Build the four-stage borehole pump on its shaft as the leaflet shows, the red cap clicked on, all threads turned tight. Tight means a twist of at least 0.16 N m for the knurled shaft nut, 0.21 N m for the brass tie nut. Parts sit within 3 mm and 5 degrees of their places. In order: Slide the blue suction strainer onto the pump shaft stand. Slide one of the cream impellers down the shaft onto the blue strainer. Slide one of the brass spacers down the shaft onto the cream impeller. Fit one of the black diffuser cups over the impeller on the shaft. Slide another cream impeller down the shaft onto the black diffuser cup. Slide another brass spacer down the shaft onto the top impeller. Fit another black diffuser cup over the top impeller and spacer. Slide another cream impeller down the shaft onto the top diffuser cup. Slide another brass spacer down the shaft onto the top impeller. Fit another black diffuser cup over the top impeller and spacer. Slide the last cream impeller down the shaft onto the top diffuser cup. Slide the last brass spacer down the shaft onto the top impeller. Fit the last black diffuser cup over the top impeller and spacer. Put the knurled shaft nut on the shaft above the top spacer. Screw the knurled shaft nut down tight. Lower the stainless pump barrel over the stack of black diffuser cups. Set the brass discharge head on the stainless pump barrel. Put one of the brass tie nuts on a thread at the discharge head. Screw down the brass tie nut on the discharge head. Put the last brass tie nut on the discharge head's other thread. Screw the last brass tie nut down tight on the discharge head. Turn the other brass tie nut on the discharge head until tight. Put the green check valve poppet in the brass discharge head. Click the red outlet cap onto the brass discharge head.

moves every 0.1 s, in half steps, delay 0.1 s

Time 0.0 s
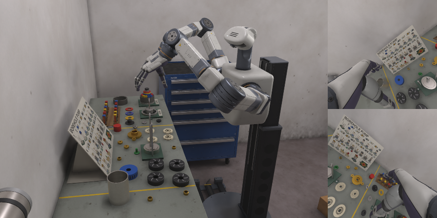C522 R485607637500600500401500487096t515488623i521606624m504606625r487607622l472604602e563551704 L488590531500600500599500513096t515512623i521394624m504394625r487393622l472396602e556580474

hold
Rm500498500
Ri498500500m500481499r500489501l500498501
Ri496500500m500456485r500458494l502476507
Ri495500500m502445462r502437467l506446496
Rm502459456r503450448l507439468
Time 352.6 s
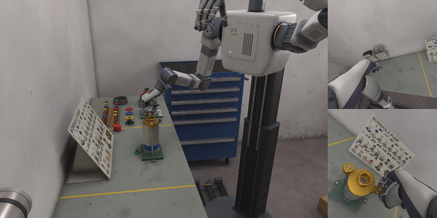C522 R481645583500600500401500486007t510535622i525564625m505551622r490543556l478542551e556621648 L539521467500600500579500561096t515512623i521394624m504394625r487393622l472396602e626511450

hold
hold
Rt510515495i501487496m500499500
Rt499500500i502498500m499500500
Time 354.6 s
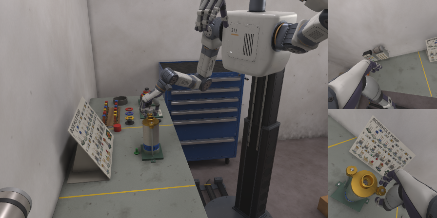C522 R482645580500600499402500481035t515522624i524572625m506572625r490541566l479539559e556620648 L539521466500600500579500561096t515512623i521394624m504394625r487393622l472396602e626511450

R499500502500434500500t501505500i500498500m500497500
R499500502500418500500t500499500i500501500m500501500
R499500502500424500500m500501500
R499500502498440499500t499498500i500501500m500501500
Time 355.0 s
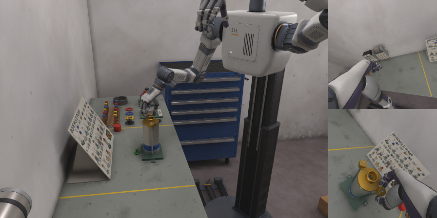C522 R482645580500600500422500437033t515523624i524571625m506572625r490541566l479539559e546610664 L539521466500600500579500561096t515512623i521394624m504394625r487393622l472396602e626511450

R500500500498466499500
hold
hold
hold
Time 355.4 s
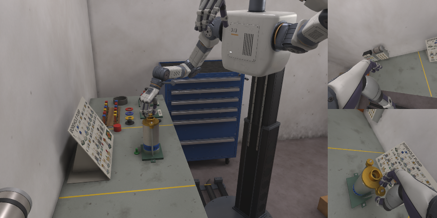C522 R482645580500600500433500426035t515522624i524572625m506572625r490541566l479539559e542606668 L539521466500600500579500561096t515512623i521394624m504394625r487393622l472396602e626511450

hold
R500500500
hold
hold
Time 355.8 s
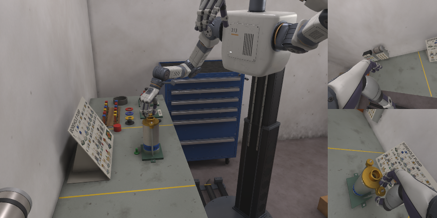C522 R482645580500600499433500426035t515522624i524572625m506572625r490541566l479539559e542606668 L539521466500600500579500561096t515512623i521394624m504394625r487393622l472396602e626511450

hold
R501500498
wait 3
R497500501
R497500503t500504500i500496500m500495500
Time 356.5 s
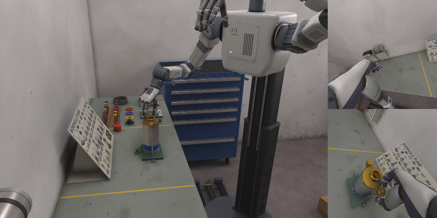C522 R482645580500600499433500426035t515522624i524572625m506572625r490541566l479539559e542606668 L539521466500600500579500561096t515512623i521394624m504394625r487393622l472396602e626511450

R497500503
Rt500504500i500496500m500495500
R499500502t500503500i500496500m500495500
Rt500503500i500496500m500495500
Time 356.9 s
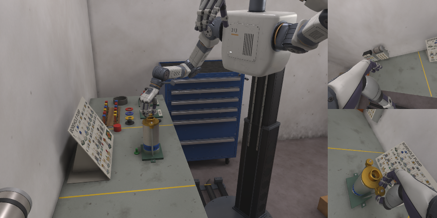C522 R482645581500600499432500426025t515526624i524567625m506566625r490541566l479539559e542606668 L539521466500600500579500561096t515512623i521394624m504394625r487393622l472396602e626511450

Rt500498500i500496500m500495500
Rt500498500i500496500m500501500
Rt500501500i500501500m500499499
Rt501514497i499495498m499493497r500500499l500500499
Rt502524493i498490496m499488495r500500497l501500497
Rt502521494i499490497
